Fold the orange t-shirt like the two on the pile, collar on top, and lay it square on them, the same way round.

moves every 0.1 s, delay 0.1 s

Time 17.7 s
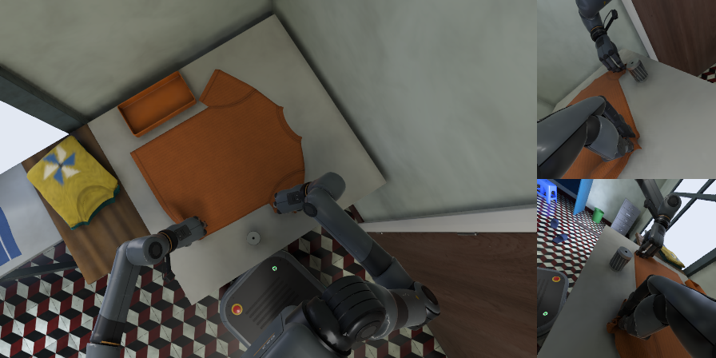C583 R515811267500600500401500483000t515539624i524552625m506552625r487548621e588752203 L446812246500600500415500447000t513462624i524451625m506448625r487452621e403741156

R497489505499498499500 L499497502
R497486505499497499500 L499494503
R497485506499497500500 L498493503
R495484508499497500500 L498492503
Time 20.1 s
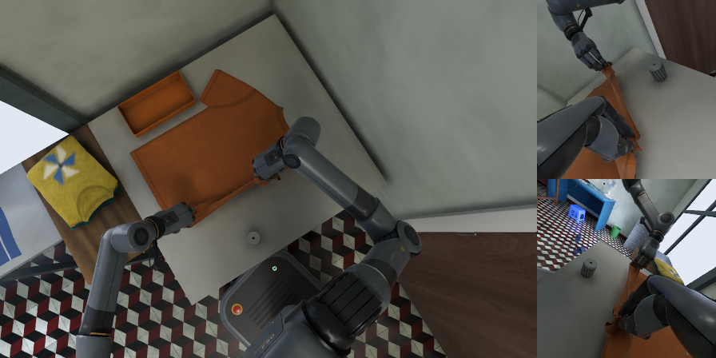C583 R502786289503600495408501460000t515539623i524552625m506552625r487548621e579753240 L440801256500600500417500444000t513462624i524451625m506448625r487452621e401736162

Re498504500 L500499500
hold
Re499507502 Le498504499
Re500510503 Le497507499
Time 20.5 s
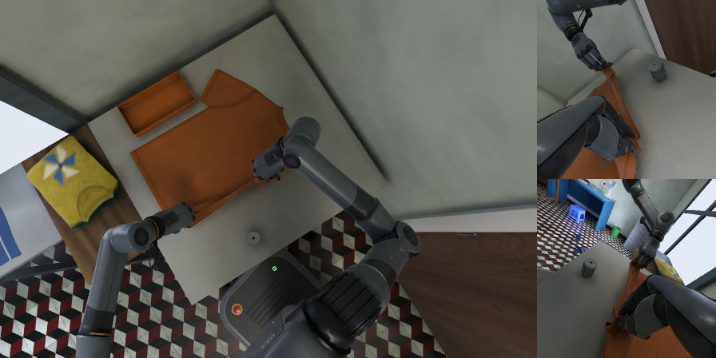C583 R502786289503600495408501460000t515539623i524552625m506552625r487548621e579754240 L440800256500600500417500444000t513462624i524451625m506448625r487452621e401736162

R500499500e500512504 Le496508499
Re500512505 Le495508499
Re500514506 Le495509500
Re499515506 L500499500e495510500
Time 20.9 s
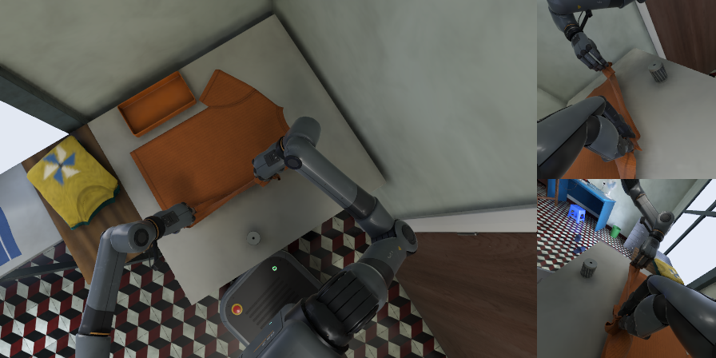C583 R502786289503600495408501460000t515539623i524552625m506552625r487548621e579758241 L440800256500600500417500444000t513462624i524451625m506448625r487452621e399739162

Re499516506 Le495511500
Re499517507 Le495511500
Re498518508 Le495512500
R500499501e498518509 Le496512500
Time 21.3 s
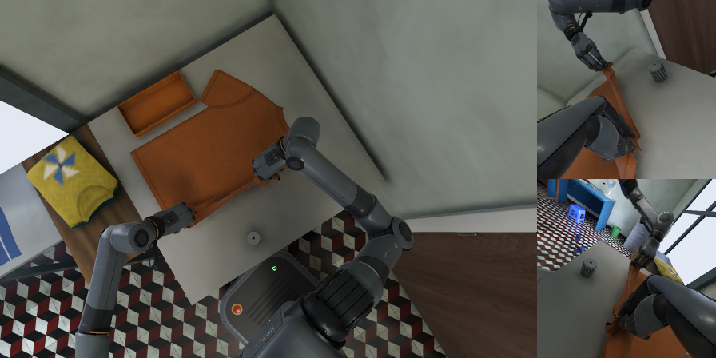C583 R502786289503600495408501460000t515539623i524552625m506552625r487548621e579766243 L440800256500600500417500444000t513462624i524451625m506448625r487452621e397744161

Re498517509 Le496512500
Re498516509 Le496512501
Re498517509 Le496512501
R500500500e497516509 L500500500e496512501
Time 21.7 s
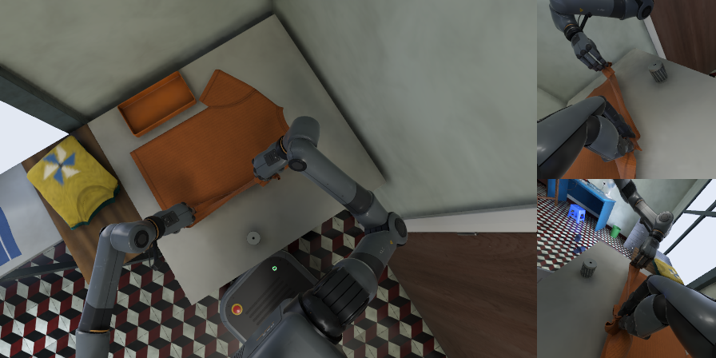C583 R502786289503600495408501460000t515539623i524552625m506552625r487548621e578773247 L440800256500600500417500444000t513462624i524451625m506448625r487452621e395750162

Re497515508 Le497511501
Re497513508 Le497509501
Re498511507 Le498508501
R500501500e498509506 Le498508501
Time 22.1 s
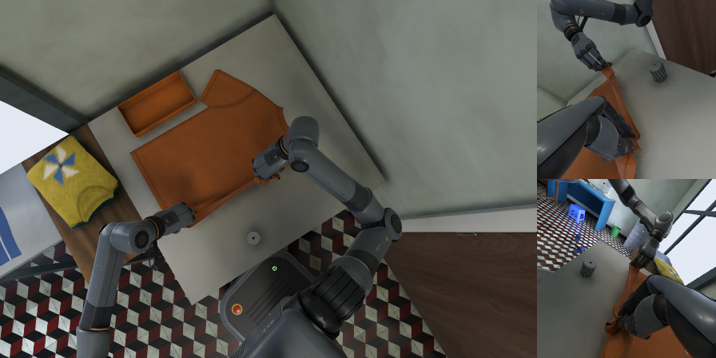C583 R502786289503600495408501460000t515539623i524552625m506552625r487548621e577780251 L440800256500600500417500444000t513462624i524451625m506448625r487452621e394754162

Re499507505 Le499506501
R500501500499500500500 L500501500
Re499503502 Le500503500
hold
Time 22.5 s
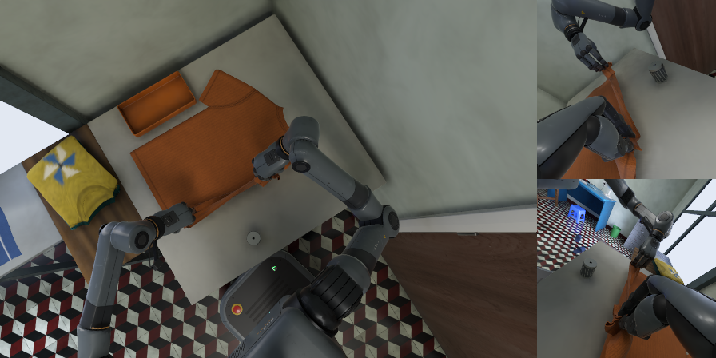C583 R502786289503600495408501460000t515539623i524552625m506552625r487548621e577783253 L440800256500600500417500444000t513462624i524451625m506448625r487452621e393757162

R500500500
hold
hold
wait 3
R498500503498501500500e501496504 L499500501499499498500
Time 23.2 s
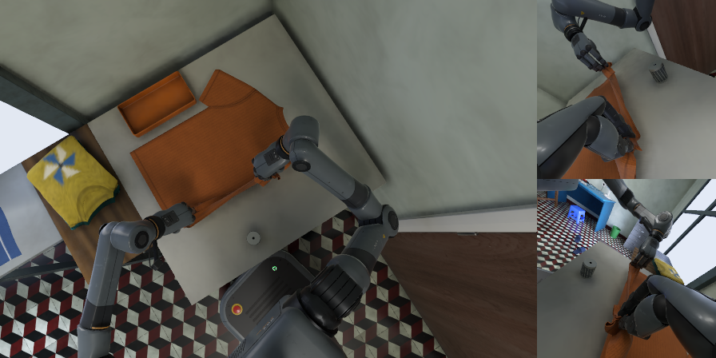C583 R502786289503600494408501460000t515539623i524552625m506552625r487548621e576783253 L440800256500600499417500444000t513462624i524451625m506448625r487452621e393757162

R496499506495502499500e501492509 L498500502497497496500
R495499509493503499500e501490511 L498500503496496494500
R495500510493504499500e501489511 L497500504495496493500
R495500510492505499500e502486511 L497499504495495493500
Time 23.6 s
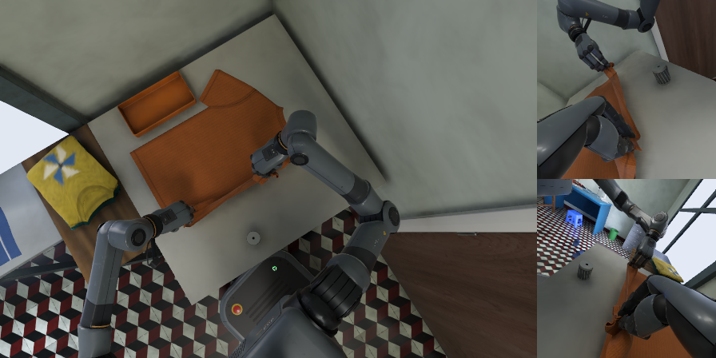C583 R500785291504599488407499463000t515539623i524552625m506552625r487548621e577780256 L439800256506600496419502441000t513462624i524451625m506448625r487452621e394758163

R494500511491505499500e502484512 L496499504495494493500
R493501512491505499500e497488512 L496500504494494492500
R493503513490505499500 L496501505494494490500
R492504513489505499500 L495501505494494490500
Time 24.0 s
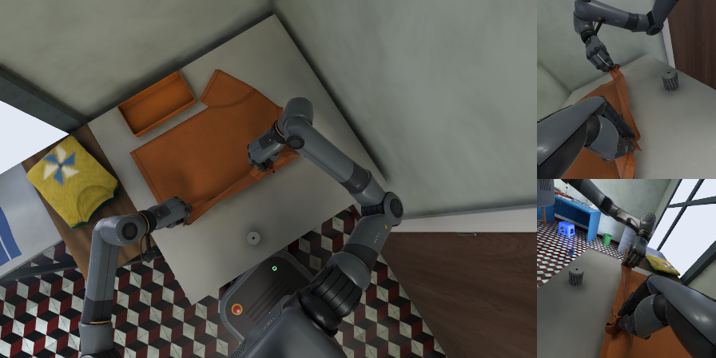C583 R498786296504597474405496470000t515539623i524552625m506552625r487548621e577774262 L438800258518598488425506435000t513462623i524451625m506448625r487452621e395760165

R492505513489506499500 L495501505493494490500
R493505513489506498500 L496501505492493490500
R493507513488506498500 L496502505492492490500
R493508514488507499500 L495502505493493489500
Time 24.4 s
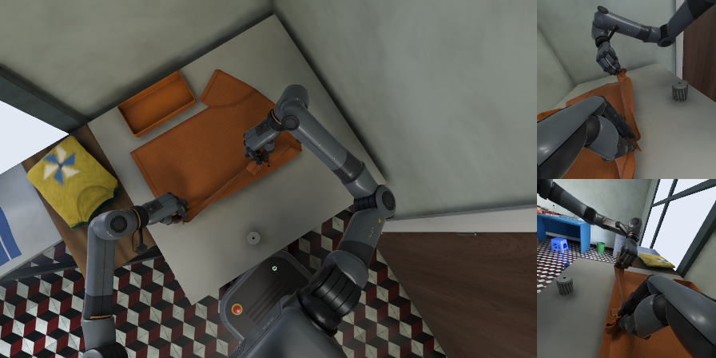C583 R494787301503591458402494479000t515539623i524552625m506552625r487548621e571774266 L437800260534592480433509427000t513462623i524451624m506448625r487452621e398762168

R493509514487507499500 L494503505493493489500
R493509512487506498500 L495503505492492489500
R493510512488506498500 L496503504492492489500
R494511511488507499500 L496503504492493489500
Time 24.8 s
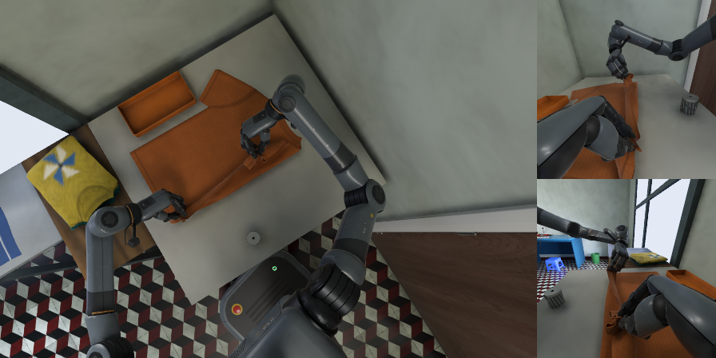C583 R491791306500580440401493490000t515539623i524552625m506552625r487548621e565774270 L435801262551582475443510418000t513462623i524451624m506448625r487452621e400765170

R495511510488507499500 L496503504492493489500
R495511509489506498500 L497503503493493490500
R495511508489506498500 L497504503493493490500
R496511507489506499500 L497504503493493490500
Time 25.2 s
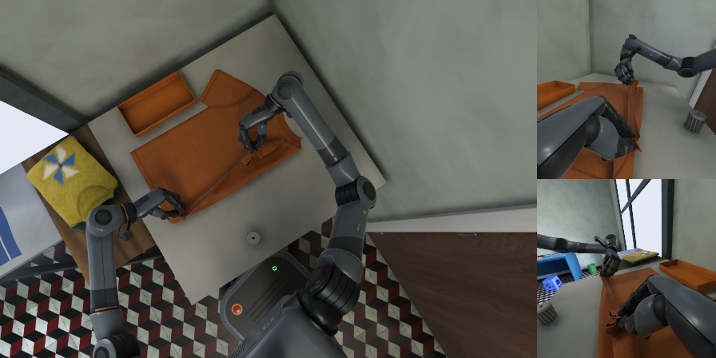C583 R489795311495568427400494501000t515539623i524552625m506552625r487548621e559775272 L434802264566569472454509412000t513462623i524451624m506448625r487452621e403768172

R497511507490505499500 L497503502493494491500
R498510506491505498500 L497503501494494492500
R498509504491505498500 L498503502495494492500
R498508503492505499500 L499503501495495492500
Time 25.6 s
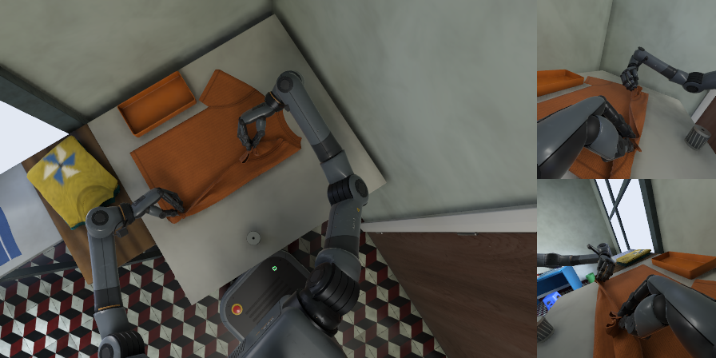C583 R487799314490555417401496510000t515539623i524551625m506552625r487548621e554776273 L433803265578556472464505407000t513462623i524451624m506448625r487452621e405770172

R499508503493504499500 L499502501495496493500
R499507503493503499500 L499502501496496494500
R499506502494503499500 L499502500496496495500
L499502500
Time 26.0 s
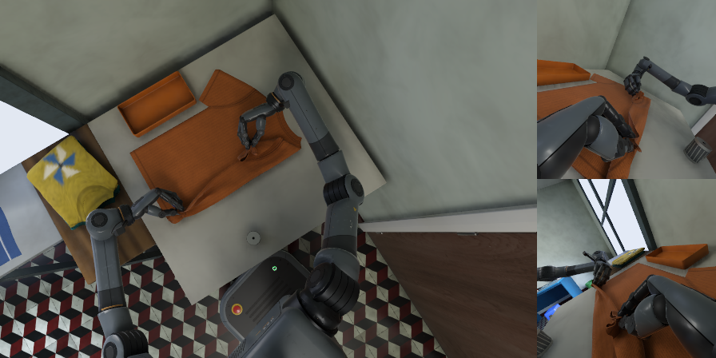C583 R486802315485545412401499516000t514539623i524551625m506552625r487548621e551777273 L433803266585545474470502405000t513462623i524451624m506448625r487452621e407772173

R500501500
hold
hold
hold
hold
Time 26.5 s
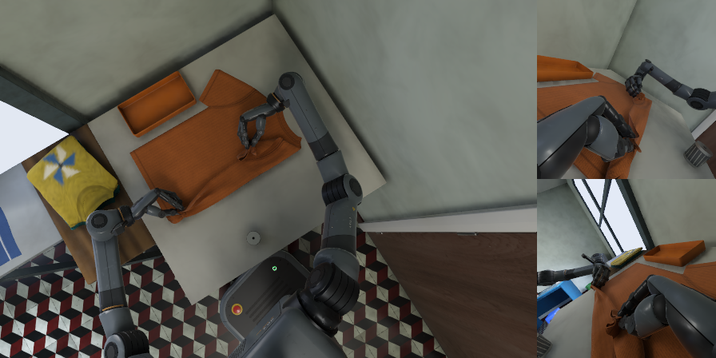C583 R486803315484543411402500518000t514539623i524551625m506552625r487548621e551777273 L433804266587543475472500404000t513462623i524451624m506448625r487452621e407773173

Rt508539478m500488493 Lt510460478
R501499501t506527487i499486493m500495496r499506501 L499500500t508471487i499513494m500506496r499494500
R501499502t503502497i501506499m500510499r499515501 L498500500t505497497i501491501m500491499r499487501
R500499503t502483500i502518501m500519500r498525502 L497500501t504516500i502479500m500482500r498478500
R499499506t503479501i502520500m500518501r498518500 L495499502t504520500i502479500m500485499r499484500
R499499509t501480501i502517499m500512500r499511499 L493499503501501502500t502519501i502482499m500487500r499491499
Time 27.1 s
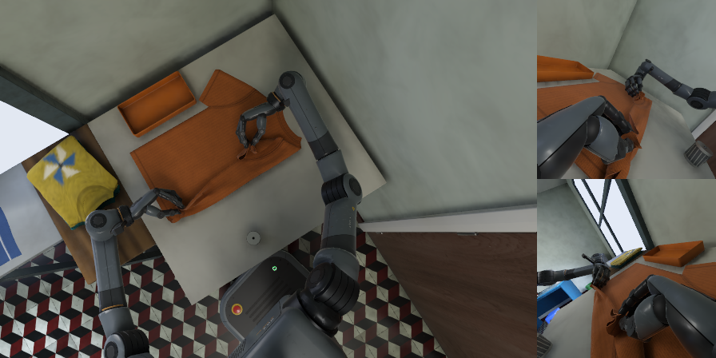C583 R486803316484543411402500518006t516537622i525559625m506562624r486563622e550776274 L432804266587543475472500404006t516463622i524442625m506439624r486439622e407773173

R499499512t500492500i501507499m500504500 L492498503503502506500t500507500i501493499m500494500r499494499
R499498513t500499500i500501500 L491497504504503509500i500498500
R498498515 L490497504505504512500i500501500
R498498516501500500500 L490496505506504513500
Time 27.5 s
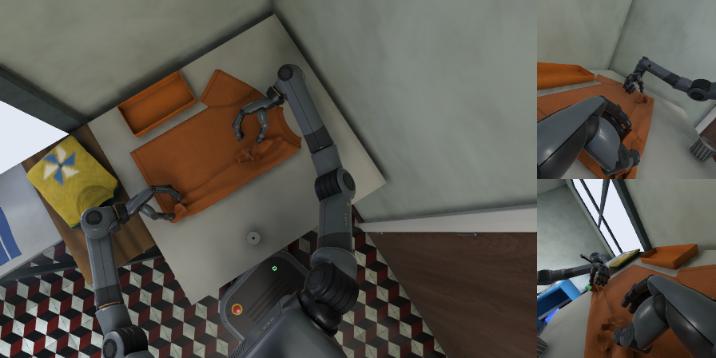C583 R486803321484543411402500518037t517520623i526574625m506573625r485573621e544773277 L428803268582551474469501405037t517480623i526426624m506427624r485428621e407769176

R497496516507498499500 L489495506506504513500
R497494516514496499500 L490495506506504514500
R496493516517495499500 L491494506506504514500
R496493515518496499500 L491493507506505514500
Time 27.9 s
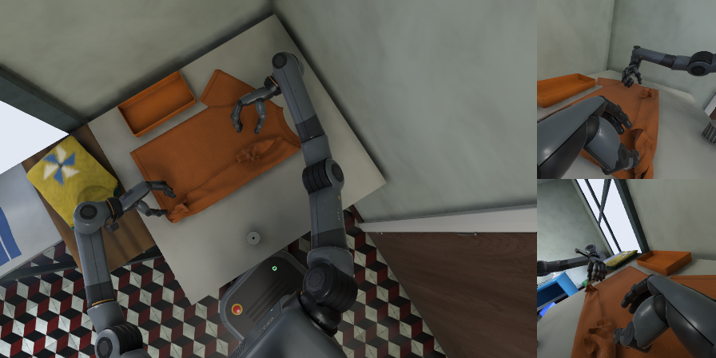C583 R485801328487551415401499515036t517521623i526573625m506573625r485574621e536764282 L423802270569568475463503407037t517480623i526427624m506426624r485427621e405763178

R495491515518496499500 L491492507507505515500
R495491514517495499500 L492492507507505515500
R493490513517495499500 L492491508506504514500
R493489512517496499500 L493491508506504514500
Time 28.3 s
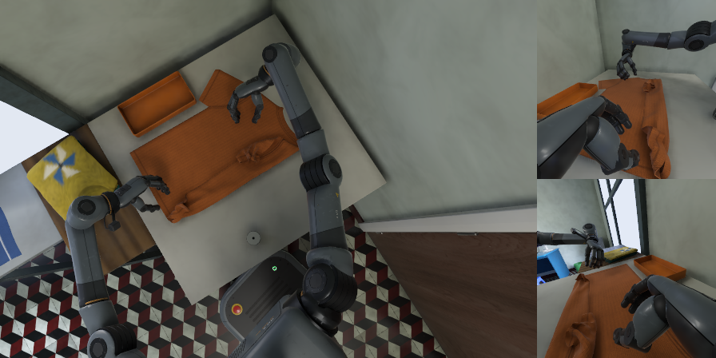C583 R483799335493572431400498508036t517521623i526573625m506573625r485574621e534760284 L419800273550584478456504410037t517480623i526427624m506426624r485427621e403757180

R494488510516496499500 L493491507506504514500
R495488509514496499500 L494491506506504513500
R493487508513497500500 L495489507506504512500
R493488506512497500500 L496490507505503511500
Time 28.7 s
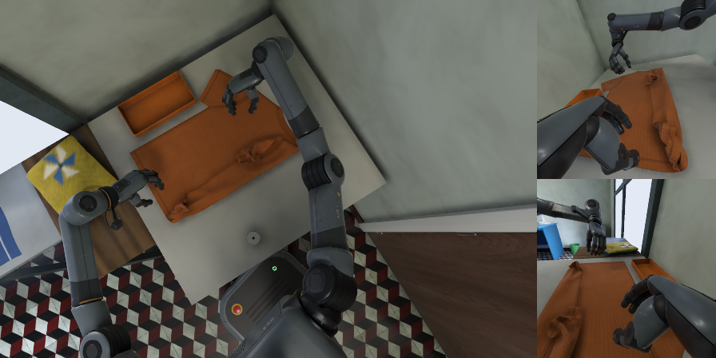C583 R481794341498586450400499501036t517521623i526573625m506573625r485574621e535759285 L415796277531594484450502414037t517480623i526427624m506426624r485427621e401752180

R495490505511498499500 L496491506504503509500
R496491504509498499500 L497492504504503508500
R498495501 L498496503
R499498500
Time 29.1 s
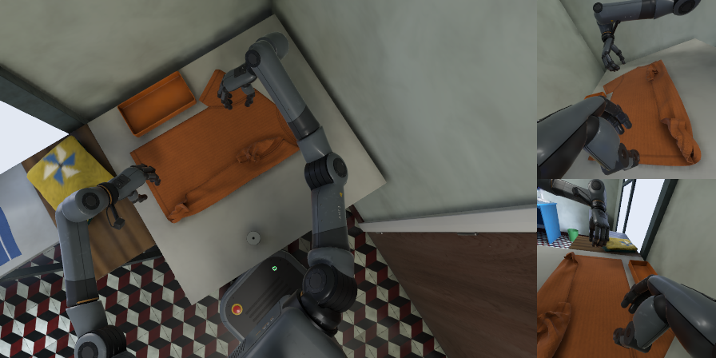C583 R478790344501594465400500498036t517521623i526573625m506573625r485574621e537758285 L413793280516598490445500416037t517480623i526427624m506426624r485427621e400748180

L500500500500500500500
hold
Li500499500
Lt515493501i501488501m500496502r500499501
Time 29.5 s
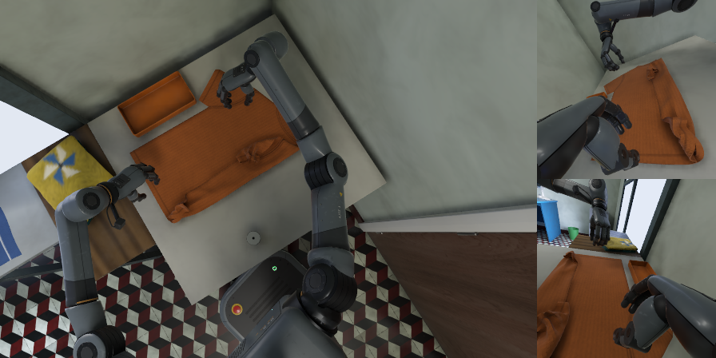C583 R478789344501594465400500497036t517521623i526573625m506573625r485574621e537758285 L413792280515598490445500416037t517480623i526427624m506426624r485427621e400747180

Lt541473493i503471498m500479503r499487502
Lt551453478i505450486m500446495r497463498
Lt535440462i506446474m500432479r495446487
Lt499440457i504466479m500448476r495447476
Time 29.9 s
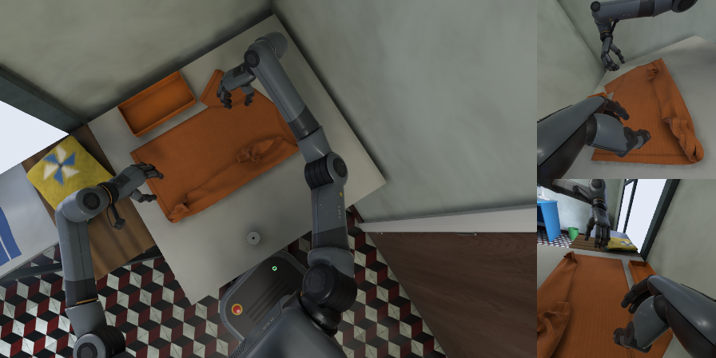C583 R478789344501594465400500497036t517521623i526573625m506573625r485574621e537758285 L413792280515598490445500416041t558457617i529396622m506401628r484410623e400747180

Lt485461471i502486488m500476482
Lt486483488i501493493m500493492
Lt495496498m500497497r499495495
Ri500501500 Lt497498499
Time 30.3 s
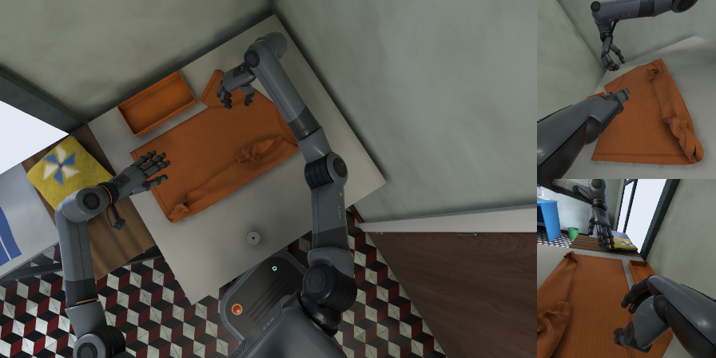C583 R478789344501594465400500497036t517521623i526573625m506573625r485574621e537758285 L413792280515598490445500416026t560398575i533360600m506351606r478358600e400747180

Rt515505501i501510500m500505501r500501500 Lt498499499m500496496
Rt540526493i503533496m500518503r499512501 Li500499499m500498497r500500499
Rt550546478i505551486m500552496r497529500 Lr500499499
Rt535560461i506554475m500566482r495557485 Li500499499r500500499
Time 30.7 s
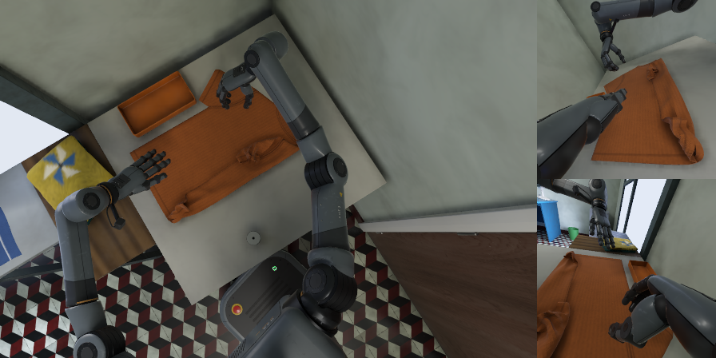C583 R478789344501594465400500497039t536527624i527586625m506580626r485577622e537758285 L413792280515598490445500416028t558397574i533357596m506347602r478356597e400747180

Rt500560457i504536477m500553476r495554477 Li500499499m500499498
Rt488538472m500522486r496536478 Lm500498497
Rt488517489i501506493m500510491
Rt496504498m500506494r499505495
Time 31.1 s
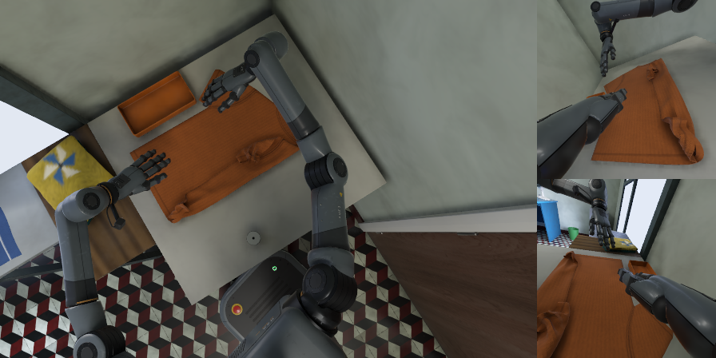C583 R478789344501594465400500497030t566598577i533641599m506647607r479639602e537758285 L413792280515598490445500416028t558397574i534356595m506350605r478356597e400747180

R501500498t496503499 L501500499
R504501491501499502500 L507500494501499500500
R507501482501499503500e529514492 L513501487502499500500
R510501474501499503500t499501500 L516502483502498499500
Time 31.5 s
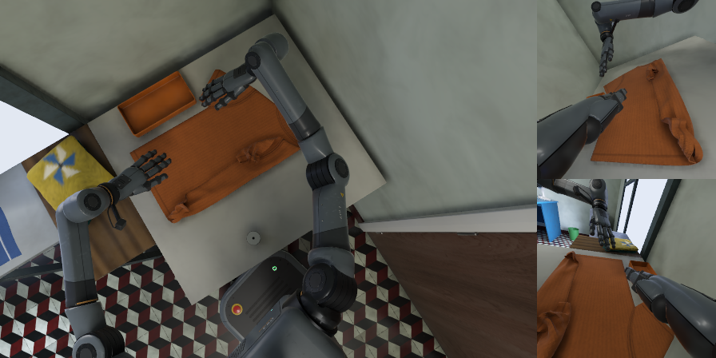C583 R479790342500594466400499497029t560602574i533643596m506653602r478644598e540760284 L414793279515598491446501416028t558397574i534356595m506350605r478356596e399748179

R511502470501499503500 L519502481503498498500
R512503468501499504500 L521503479503498498500
R513505466502499505500t501500500 L522504478504497498500
R514505465502498506500t499500500 L524505478504497497500
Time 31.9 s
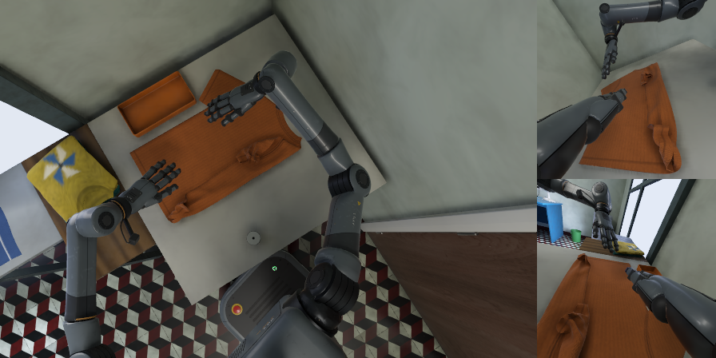C583 R483791330496595468400495495028t559603574i533643596m506653601r478644598e556768278 L422794271517598496448505415028t558397574i534356595m506350605r478356596e393751168

R515506464501498506500 L524506478504497497500
R515508464501498506500t500501500 L523508478504497497500e496512474
R515509464502498506500t499501500 L522509479505496497500
R515510466502498506500 L522510480505496497500
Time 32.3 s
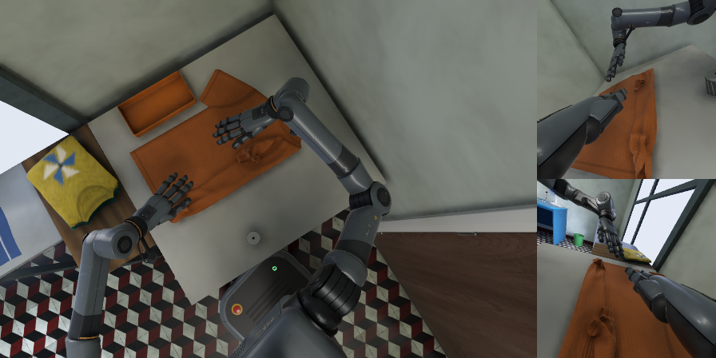C583 R489794315489595472401486492029t559603574i533643596m506653601r478644598e571775266 L433796262521598503453513413028t558397574i534356595m506350605r478356596e390755155

R515511468502498506500 L520511482505496497500
R513513472502498507500t499501500 L518513485505496497500
R512514475502498507500t500500499 L517514486505496497500
R511515478502497506500t499500500 L515515488505497498500
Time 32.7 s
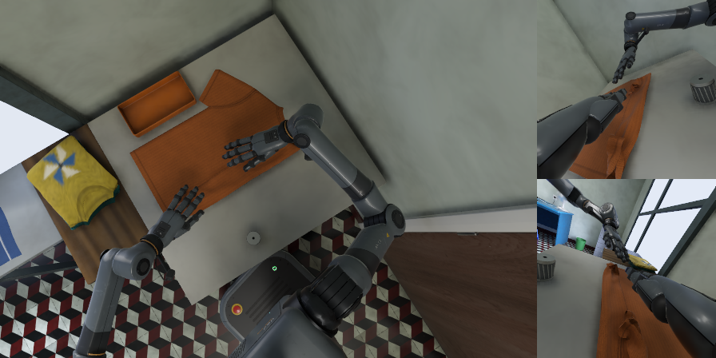C583 R495799300480595476403477489029t559603574i533643596m506653601r478644598e581781251 L442801254524596512460522411028t558397574i534356595m506350605r478356596e389759145

R509516480503497506500t496502500 L513515490506497498500
R507518485503498506500t493503501 L510516493505496497500
R506518488502498505500 L508516494504496497500
R505517490501498503500t498501500 L505515496503498499500
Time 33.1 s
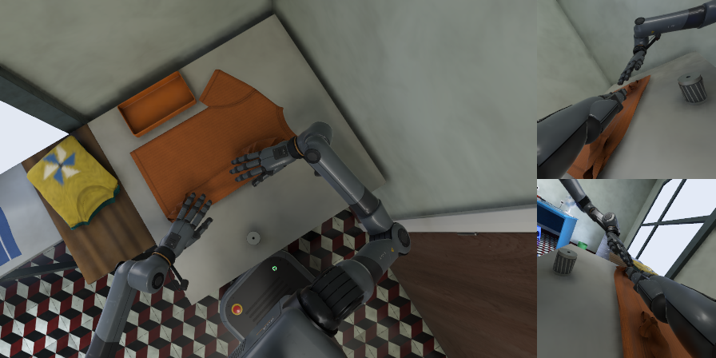C583 R499806292472594479406469484028t558604574i533643596m506653601r478644598e585786239 L447807250527594522466530411028t558397574i534356595m506350605r478356596e390763139

R504515492t502499500 L503513497
R503514495t502499500 L501512498
R502513497 L500512498
R501513498t501500500 L500511499
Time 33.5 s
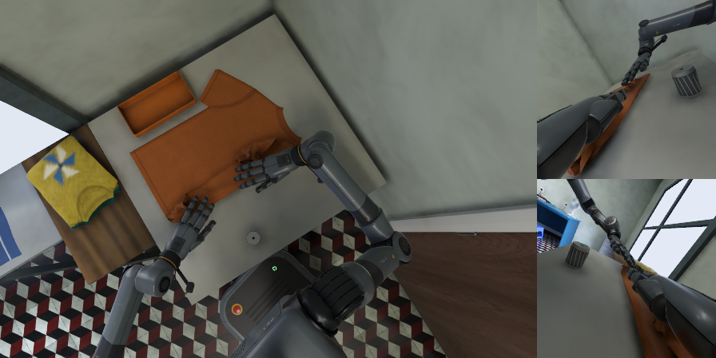C583 R500812289470593480408466482028t557604574i533643596m506653601r478644598e585788233 L449813248528593525468533411028t558397574i534356595m506350605r478356596e392766136

R500512499 L499510500
R499510501 L499509500
R499509502t501500500 L499507500
L499504500
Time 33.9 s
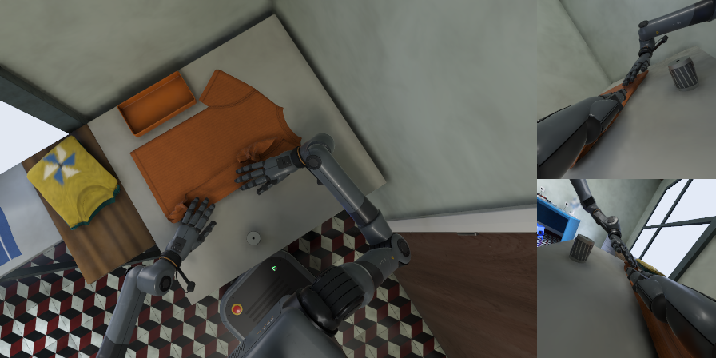C583 R500818288470593480408466482028t558603574i533643596m506653601r478644598e585789232 L449818248528593525468533411028t558397574i534356595m506350605r478356596e393769136

R500501500
L500500500
Rt498501500
hold
R500501500 L500501500
R501502500t501500500 L499502500
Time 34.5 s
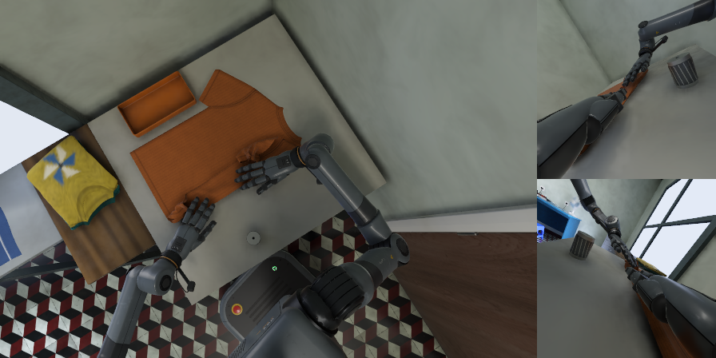C583 R500819289470593480408466482028t559603574i533643596m506653601r478644598e584789232 L448819248528593525468533411028t558397574i534356595m506350605r478356596e393769136

R502503501 L499503499
R502503502 L498503499
R501503503t499500500 L497504500
R500502503 L496503500
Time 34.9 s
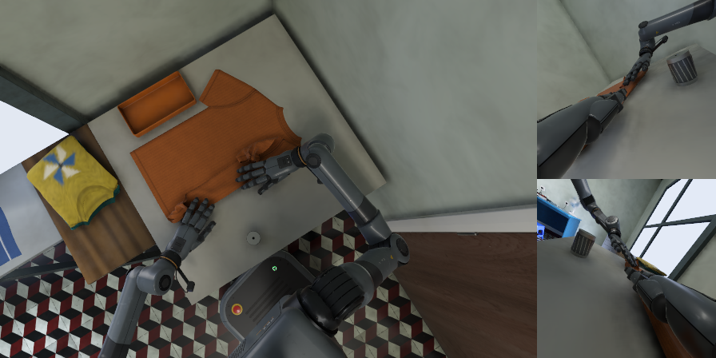C583 R501820289470593480408466482029t561602574i533643596m506653601r478644598e584789232 L448820248528593525468533411028t558397574i534356595m506349605r478356596e394770135

R500502505t498501500 L496502500
R500501506t497501500 L494502500
R499501508 L492502501
R498501510 L490501502
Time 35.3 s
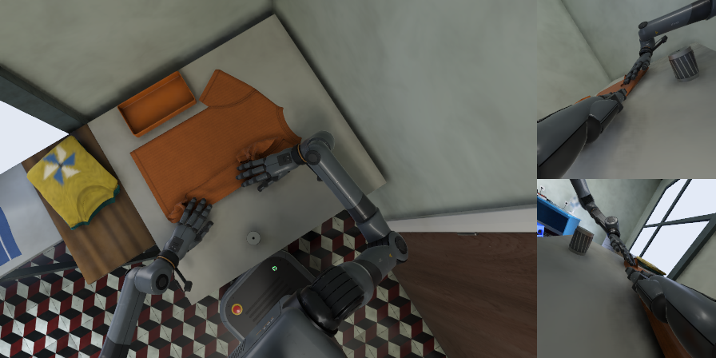C583 R501821292470593480408466482028t559603574i533643596m506653601r478644598e584789234 L445821248528593525468533411028t558397574i534356595m506349605r478356596e394771135

R496501512 L489501502
R495500513 L488501502500500499500
R495500513 L487500502
R494500514 L485500503
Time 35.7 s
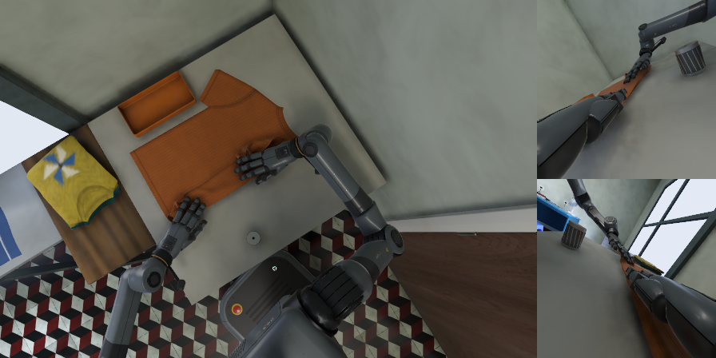C583 R499821297470593480408466482029t558603574i533643596m506653601r478644598e581789238 L440822249529593525468533411028t558397574i534356595m506349605r478356596e395772134

R493500515 L485500503
R492500516 L485500503
R492500515 L485500503
R493500513 L487500503
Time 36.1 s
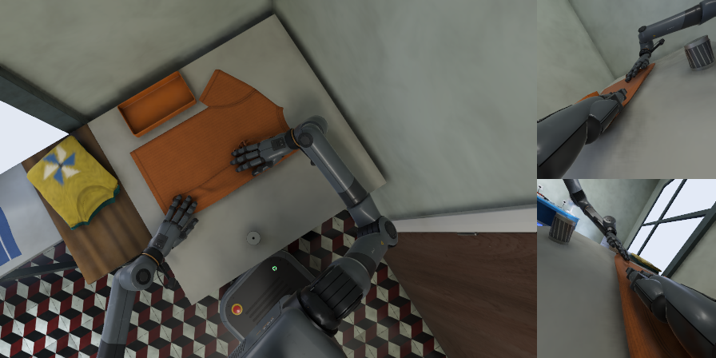C583 R496821304470593479408466482029t558603574i533643596m506653601r478644598e577789244 L434822251529593525468533411028t558397574i534356595m506349605r478356596e396773134

R496500508 L492500502
hold
hold
hold
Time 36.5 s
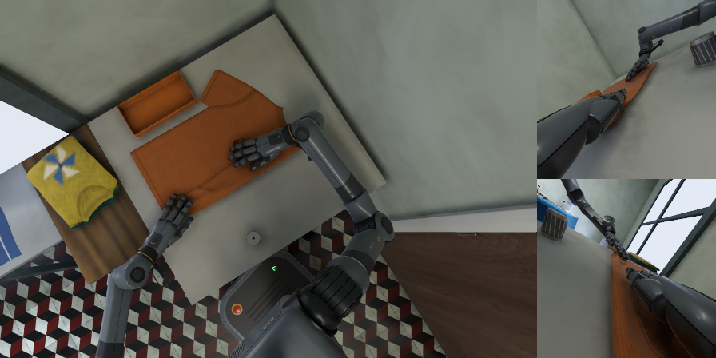C583 R495821307470593480408466482029t558603574i533643596m506653601r478644598e574789248 L431822252529593525468533411028t558397574i534356595m506349605r478356596e396774134

L499500499
R499500502500502500500 L496500499
R499500504500505500500 L493501498
R499500505500506500500 L491501497
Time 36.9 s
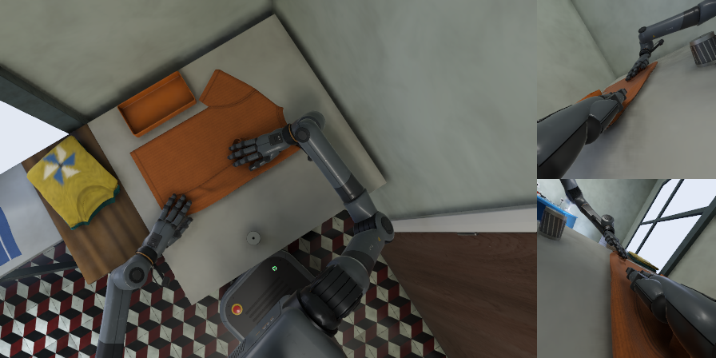C583 R494821307469593480407466484029t558603574i533643596m506653601r478644598e574789247 L430822251529593525468533411028t558397574i534356595m506349605r478356596e396774134

R499501505500506500500 L490501497
R498501507500506500500 L489501497
R499501508500506500500 L488502496
R500500509500507500500 L487501496
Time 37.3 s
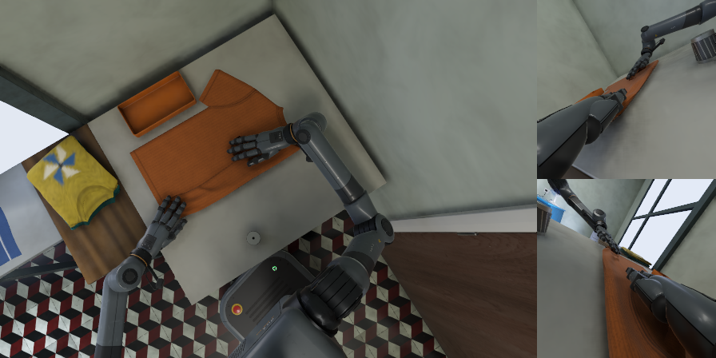C583 R494822310468593483406466493029t558603574i533643596m506653601r478644598e575790246 L425822250528593525468533411028t558397574i534356595m506349605r478356596e396774132

R501501510500507500500 L486501497
R501501511501507501500 L485501497
R501501512501508500500 L485501497
R501500513500508500500 L485500497
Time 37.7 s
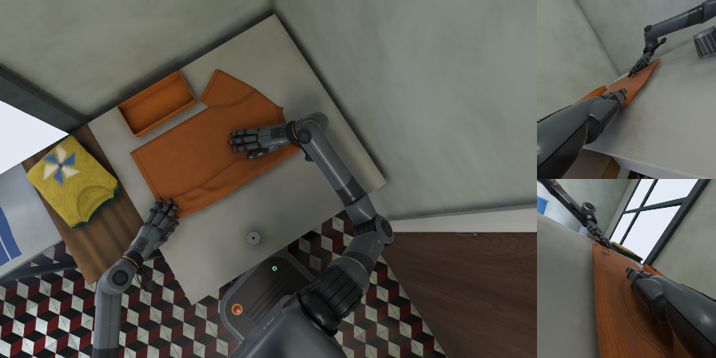C583 R494822315465593487406466503029t558603574i533643596m506653601r478644598e574790246 L419823249528593525468533411028t558397574i534356595m506349604r478356596e397775131

R501500514500508500500 L484500497
R502500514500508500500 L484501497
R502500514500508500500 L484500497
R502500514501507500500 L484500497
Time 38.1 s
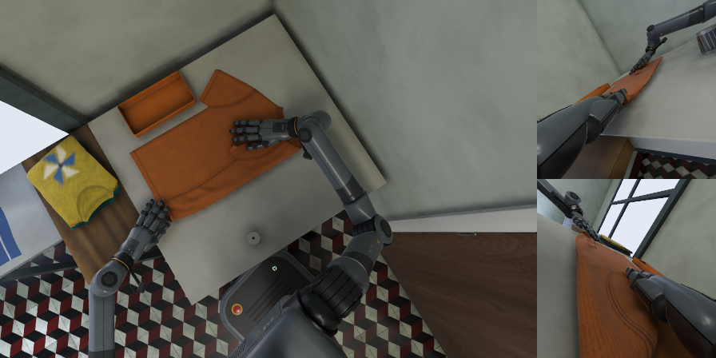C583 R495822321464593491407466515029t558603574i533643596m506653601r478644598e574791246 L412823247528593525468533411028t558397574i534356595m506349604r478356596e397775130

R502500514501507500500 L485500498
R502500513500507500500 L486500499
R501500513500507500500 L486499499
R500499513500506500500 L487499499
